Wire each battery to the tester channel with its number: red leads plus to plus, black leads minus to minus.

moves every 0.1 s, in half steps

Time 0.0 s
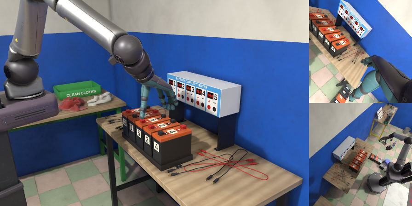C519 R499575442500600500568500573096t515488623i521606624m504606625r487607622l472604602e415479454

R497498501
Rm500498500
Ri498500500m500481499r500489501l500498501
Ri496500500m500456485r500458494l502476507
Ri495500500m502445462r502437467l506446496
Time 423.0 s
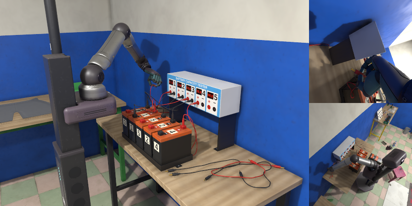C519 R498611658496589455593486465000t517537605i519557607m507545563r490543555l478542551e452519617

R492378436442466508500e476452470
R487382434443464506500
R480388429443464506500
R474394422442462504500
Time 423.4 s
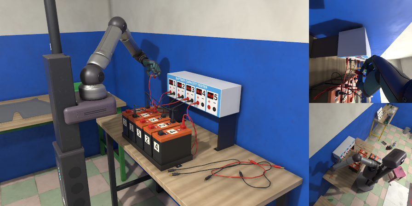C519 R497592647504571430598482488000t517537605i519557607m507545563r490543555l478542551e448511611

R469402415441462501500
R460412409442460499500
R450426403444460498500
R439440394446460499500
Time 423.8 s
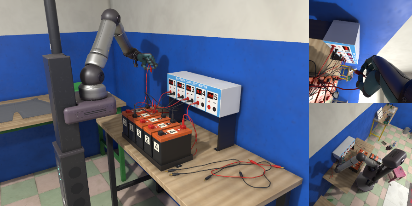C519 R492577633521547414597483514000t517537605i519557607m507545563r490543555l478542551e440501603

R428462387451462499500
R417484382453464498500
R408516383458466497500
R401542384462470497500t503521487e469488487
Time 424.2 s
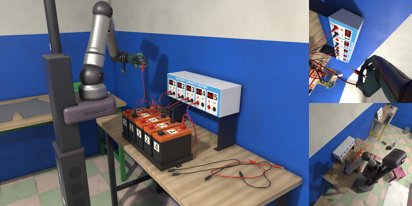C519 R481572616540524411592488538000t517537605i519557607m507545563r490543555l478542551e433493593

R402572393468474498500e478512526
R407596402475480498500
R420620418480488500500
R433634433487494501500
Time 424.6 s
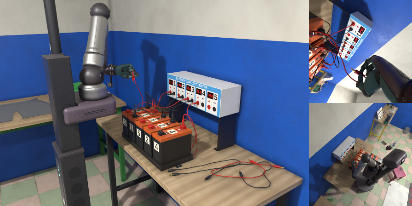C519 R467584601551509415586494551000t517537605i519557608m507545563r490543555l478542551e429496599

R449638450493500501500
R464632463
R478612475
R489586485
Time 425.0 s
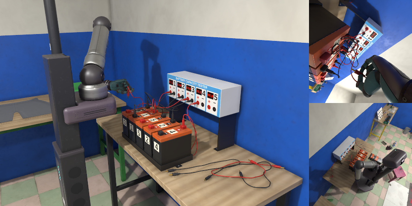C519 R461605595552506415585496552000t517537605i519557608m507545563r490543555l478542551e426513619

R495558491
R498534495
hold
R499508497
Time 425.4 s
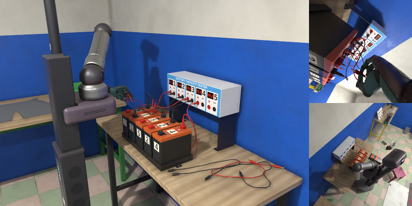C519 R460612594551506415586496551000t517537605i519557608m507545563r490543555l478542551e425520624

hold
hold
hold
hold
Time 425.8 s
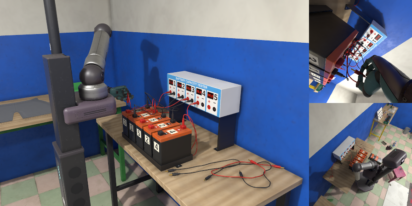C519 R460613594551507415586496551000t517537605i519557608m507545563r490543555l478542551e425521624

R497512497
R494524498e499526517
R494534498e501536522
R496536498503500499500t504521488i506477481e501540524
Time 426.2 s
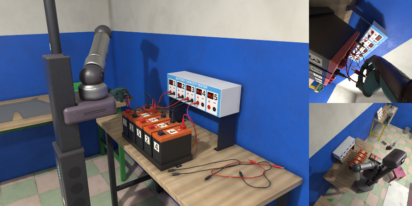C519 R459616594551507415586496551000t517537605i519557608m507545563r490543555l478542551e425524626

R499532497
R499528497
R499520497
hold
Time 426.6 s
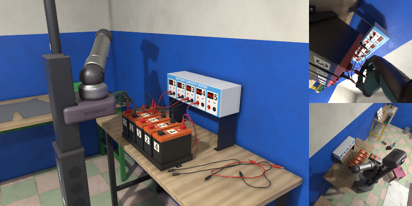C519 R459620594551507415586495551000t518537605i519556607m507545563r490543555l478542551e425529629

hold
hold
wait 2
R499508497501500498500
R500518496502500496500
